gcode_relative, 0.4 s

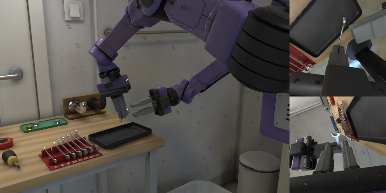R 637 103 103, 19 96 -21, -19 -17 -97, 22. L 625 162 103, -12 -24 -96, -70 -67 26, 2. Camera -160 621 391, 79 -56 -25, -57 -82 -1

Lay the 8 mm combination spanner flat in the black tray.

T1 G91 G1 X2.1 Y12.6 Z-2.6 A0.3 B0.3 C2.9 S22.4
T2 G91 G1 X0.0 Y0.0 Z0.0 A0.0 B0.0 C0.0 S0.4
